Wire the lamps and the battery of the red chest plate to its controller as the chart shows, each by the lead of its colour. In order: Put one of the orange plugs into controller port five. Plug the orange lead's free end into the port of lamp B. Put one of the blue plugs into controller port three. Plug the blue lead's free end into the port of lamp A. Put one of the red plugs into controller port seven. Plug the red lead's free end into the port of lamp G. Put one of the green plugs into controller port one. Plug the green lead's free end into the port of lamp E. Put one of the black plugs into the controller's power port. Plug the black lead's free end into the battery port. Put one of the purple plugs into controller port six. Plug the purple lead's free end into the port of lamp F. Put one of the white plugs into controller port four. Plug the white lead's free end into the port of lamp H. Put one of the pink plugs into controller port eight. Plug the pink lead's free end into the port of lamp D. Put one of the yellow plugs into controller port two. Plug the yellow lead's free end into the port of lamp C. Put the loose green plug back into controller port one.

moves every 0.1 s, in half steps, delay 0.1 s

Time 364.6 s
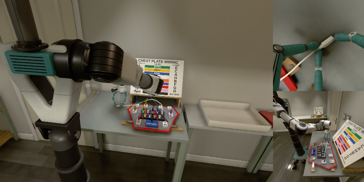C527 R469670513487599504480493598024t500493699i536521699m494504700e526585430

R500480497516500549500
R500478497516500549500
R502480499515500544500
R502484499511502533500
hold
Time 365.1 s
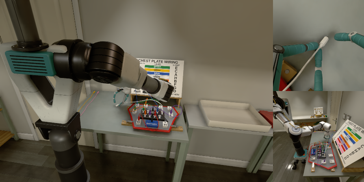C527 R467666513457589514485478596025t500493699i537521700m494504700e536587419

R499494498503500508500
hold
hold
hold
hold
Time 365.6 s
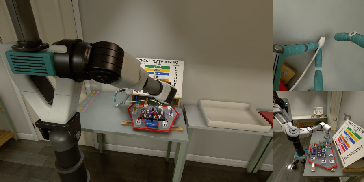C527 R467665513453587516486475596025t500493699i537521700m494504700e537588418

Ri493496500
Ri497498502
Ri497498502
Ri497498501
Ri495497500
